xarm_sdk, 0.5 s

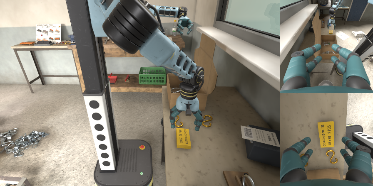R 340 -330 883, 0 0 -100, -98 18 0, 77, tips 18 -47 131, 19 46 131, -19 47 131, -19 -46 131. L 448 298 1155, -5 -90 -43, -100 5 0, 25, tips 18 21 132, 19 -21 131, -19 -20 131, -19 21 131. Base. Camera 186 -855 1327, -4 87 -49, 100 3 -4
right.set_servo_cartesian([339.7, -329.9, 883.3, -179.9, -0.1, -100.3])
right.set_gripper_position(586)
right.move_thumb(18.5, -46.7, 130.9)
right.move_index(18.6, 46.4, 131.3)
right.move_middle(-18.6, 46.9, 131.0)
right.move_ring(-18.6, -46.5, 131.1)
left.set_servo_cartesian([448.0, 297.6, 1154.7, -179.8, -64.8, -93.2])
left.set_gripper_position(192)
left.move_thumb(18.5, 20.7, 131.5)
left.move_index(18.6, -20.7, 131.0)
left.move_middle(-18.6, -20.4, 131.3)
left.move_ring(-18.6, 20.8, 131.2)
base.move(0.0, 0.0, 0.0)

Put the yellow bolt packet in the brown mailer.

right.set_servo_cartesian([338.5, -336.5, 879.8, -179.9, 0.1, -97.8])
right.move_thumb(18.5, -46.7, 130.7)
right.move_index(18.6, 46.8, 131.3)
right.move_middle(-18.6, 47.2, 131.0)
right.move_ring(-18.6, -46.8, 131.1)
left.set_servo_cartesian([448.1, 297.8, 1154.6, -179.8, -64.8, -93.2])
left.set_gripper_position(191)
left.move_thumb(18.4, 20.6, 131.5)
left.move_index(18.6, -20.7, 131.7)
left.move_middle(-18.6, -20.8, 131.3)
left.move_ring(-18.6, 21.1, 131.3)
base.move(-0.2, 0.2, 0.0)
